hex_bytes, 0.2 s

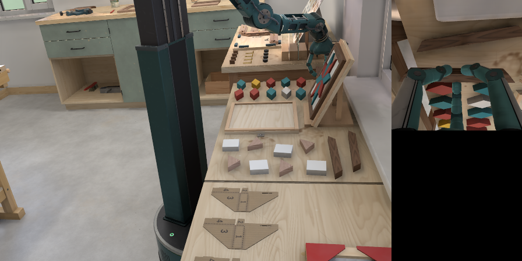R 486 567 1630, 0 100 0, -69 1 -73, 24, tips 0 -19 151, 15 9 151, -21 12 153. Base. Camera 635, -5 43 90, 99 11 0

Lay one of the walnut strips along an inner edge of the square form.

81B85C7BA8418075EEF02800800800800800800800800800800800800
